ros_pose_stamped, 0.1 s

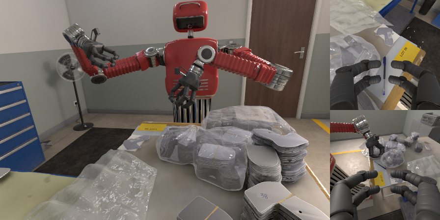R 485 -294 303, 20 81 -55, 97 -23 2, 24, tips 18 -21 131, 18 19 130, -18 19 130, -18 -19 130. L 510 -16 124, 35 -47 -81, -81 -59 0, 18, tips 18 19 130, 18 -16 130, -18 -16 130, -18 15 130. Camera 1278 123 382, -92 -23 -33, -22 97 -6
right_pose: {position: {x: 0.4851, y: -0.2938, z: 0.3034}, orientation: {x: -0.687, y: -0.550, z: -0.376, w: 0.290}}
right_gripper: {position: 0.0243}
right_thumb: {thumb_x: 0.0184, thumb_y: -0.0214, thumb_z: 0.1308}
right_index: {index_x: 0.0184, index_y: 0.0189, index_z: 0.1302}
right_middle: {middle_x: -0.0184, middle_y: 0.0189, middle_z: 0.1302}
right_ring: {ring_x: -0.0184, ring_y: -0.0189, ring_z: 0.1302}
left_pose: {position: {x: 0.5102, y: -0.0165, z: 0.1236}, orientation: {x: 0.849, y: -0.429, z: 0.274, w: 0.139}}
left_gripper: {position: 0.0183}
left_thumb: {thumb_x: 0.0184, thumb_y: 0.0187, thumb_z: 0.1299}
left_index: {index_x: 0.0184, index_y: -0.0156, index_z: 0.1297}
left_middle: {middle_x: -0.0184, middle_y: -0.0157, middle_z: 0.1299}
left_ring: {ring_x: -0.0184, ring_y: 0.0154, ring_z: 0.1299}

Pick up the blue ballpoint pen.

right_pose: {position: {x: 0.4853, y: -0.2938, z: 0.3033}, orientation: {x: -0.687, y: -0.550, z: -0.377, w: 0.290}}
right_gripper: {position: 0.0241}
right_thumb: {thumb_x: 0.0184, thumb_y: -0.0202, thumb_z: 0.1312}
right_index: {index_x: 0.0184, index_y: 0.0195, index_z: 0.1310}
right_middle: {middle_x: -0.0184, middle_y: 0.0195, middle_z: 0.1310}
right_ring: {ring_x: -0.0184, ring_y: -0.0195, ring_z: 0.1310}
left_pose: {position: {x: 0.5044, y: -0.0080, z: 0.1121}, orientation: {x: 0.849, y: -0.434, z: 0.268, w: 0.137}}
left_gripper: {position: 0.0178}
left_thumb: {thumb_x: 0.0184, thumb_y: 0.0168, thumb_z: 0.1309}
left_index: {index_x: 0.0184, index_y: -0.0161, index_z: 0.1305}
left_middle: {middle_x: -0.0184, middle_y: -0.0162, middle_z: 0.1307}
left_ring: {ring_x: -0.0184, ring_y: 0.0174, ring_z: 0.1309}
